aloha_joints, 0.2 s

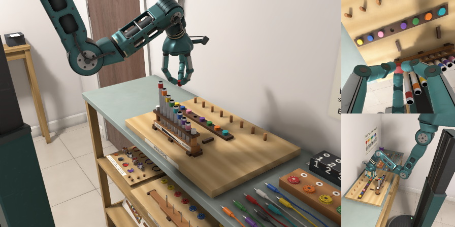R joints 29 9 110 31 -91 135, 440 -136 191, 1 -1 -100, -91 -41 -1, 11, tips 0 -13 151, 13 8 151, -12 7 151. Torso joints 845. Base. Camera -360 -800 573, 67 60 -44, 65 -76 -5
[0.510, 0.155, 1.911, 0.542, -1.585, 2.353, 0.08, 0.000, -0.013, 0.151, 0.013, 0.008, 0.151, -0.012, 0.007, 0.151, 0.845, 0.000, 0.000, 0.000]

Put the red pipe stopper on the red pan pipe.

[0.517, 0.084, 2.140, 0.486, -1.680, 2.524, 0.24, 0.000, 0.019, 0.127, -0.026, -0.015, 0.113, 0.026, -0.015, 0.113, 0.845, 0.000, 0.000, 0.000]
